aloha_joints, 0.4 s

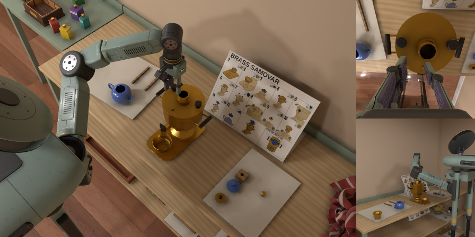R joints -49 110 68 94 67 109 125, 697 -15 287, 0 0 -100, 3 -100 0, 35. Torso joints 604. Base. Camera 68 -633 1311, 42 40 -81, 68 -73 -1
[-0.860, 1.924, 1.178, 1.638, 1.171, 1.911, 2.189, 0.29, 0.604, 0.000, 0.000, 0.000]

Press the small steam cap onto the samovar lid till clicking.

[-0.773, 1.947, 1.196, 1.623, 1.155, 1.896, 2.111, 0.29, 0.604, 0.000, 0.000, 0.000]
